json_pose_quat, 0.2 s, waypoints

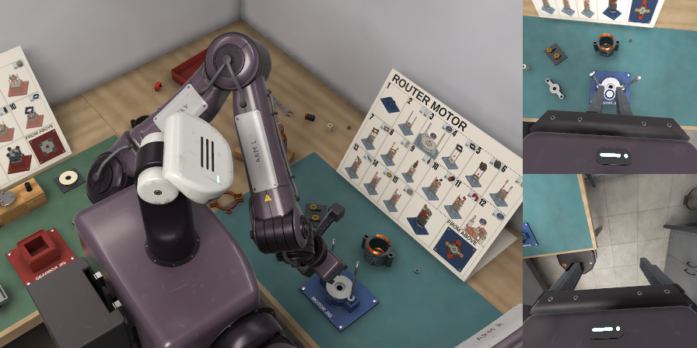R 368 -492 338, 0 0 -100, 0 -100 0, 110. L 380 -24 147, 53 2 -84, 3 -100 0, 20. Base. Camera -169 -537 1269, 39 53 -75, 81 -59 0
{"right": {"position": [0.368, -0.492, 0.338], "rotation": [0.001, -1.000, 0.000, 0.001], "gripper": 0.110}, "left": {"position": [0.380, -0.024, 0.147], "rotation": [0.006, -0.960, -0.014, -0.278], "gripper": 0.020}, "base": [0.000, 0.000, 0.000]}

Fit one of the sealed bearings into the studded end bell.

{"right": {"rotation": [0.001, -1.000, 0.000, 0.000]}, "left": {"position": [0.374, -0.031, 0.076], "rotation": [0.005, -0.961, -0.017, -0.276], "gripper": 0.000}, "base": [0.000, 0.000, 0.001]}
